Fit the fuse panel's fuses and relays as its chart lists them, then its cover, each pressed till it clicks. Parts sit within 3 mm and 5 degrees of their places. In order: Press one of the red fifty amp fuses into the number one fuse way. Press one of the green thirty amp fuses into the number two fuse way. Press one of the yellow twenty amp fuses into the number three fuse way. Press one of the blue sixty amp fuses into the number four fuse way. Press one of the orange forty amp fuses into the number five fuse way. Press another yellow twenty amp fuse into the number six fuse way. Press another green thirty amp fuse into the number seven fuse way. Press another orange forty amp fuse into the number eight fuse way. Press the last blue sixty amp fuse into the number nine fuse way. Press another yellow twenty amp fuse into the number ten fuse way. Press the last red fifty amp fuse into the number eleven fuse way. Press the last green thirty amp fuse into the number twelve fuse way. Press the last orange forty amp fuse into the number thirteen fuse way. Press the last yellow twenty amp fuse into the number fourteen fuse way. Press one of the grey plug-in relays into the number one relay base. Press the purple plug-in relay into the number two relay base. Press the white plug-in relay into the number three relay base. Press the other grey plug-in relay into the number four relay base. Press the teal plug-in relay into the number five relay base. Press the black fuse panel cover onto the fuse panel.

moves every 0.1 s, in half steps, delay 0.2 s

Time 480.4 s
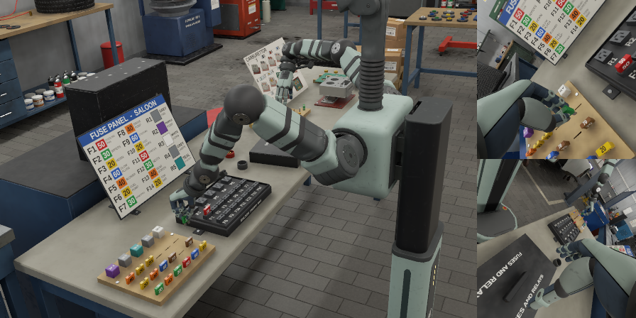C527 R537683736500600500460500408081t513490603i518589604m503590605r489590602e586627699 L450707575499600501588501452002t512470604i522457606m505454605r491466550e499604526

L546496593r500499498
L546498591502500502500
L539512584502498502500
L530528568502498502500
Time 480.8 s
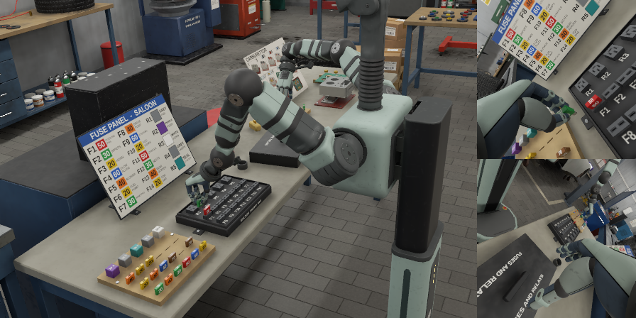C527 R537683736500600500461500408081t513490603i518589604m503590605r489590602e586627699 L460706596497600502588504453002t512470604i522457606m505454605r491465549e500601546

L518542541t503483494i496510496e485536557
L509544514
L502528498
hold
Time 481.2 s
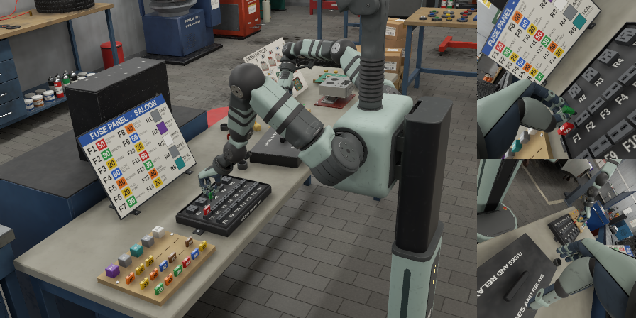C527 R537683736500600500460500408081t513490603i518589604m503590605r489590602e586627699 L466712612496600502588505454002t512470604i522457606m505454605r491464547e500605563

hold
L502498498
L500500498500498500500
L498500498500490500500
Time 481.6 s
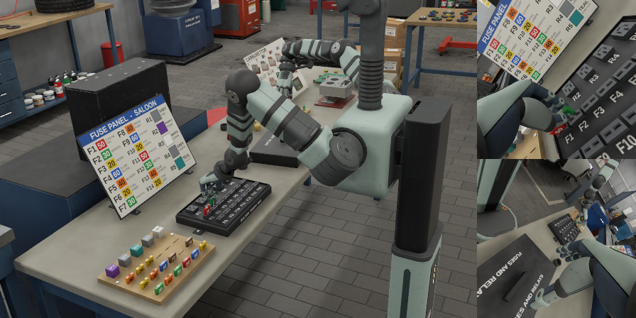C527 R537683736500600500461500408081t513490603i518589604m503590605r489590602e586626699 L466715612496600503589505454002t512471604i521457606m505454605r491464547e499608565

L500502498502484500500
L502506498502488500500
L502508498
L500512498
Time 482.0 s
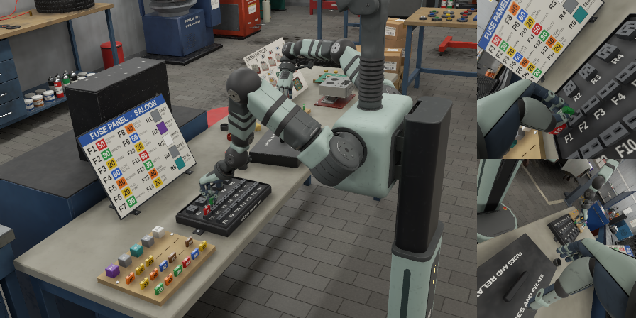C527 R537683736500600500460500408081t513490603i518589604m503590605r489590602e586627699 L466716612496600503591505460002t512471604i521457606m505454605r491464547e499608567

L500514498
L500510498
hold
L502506496
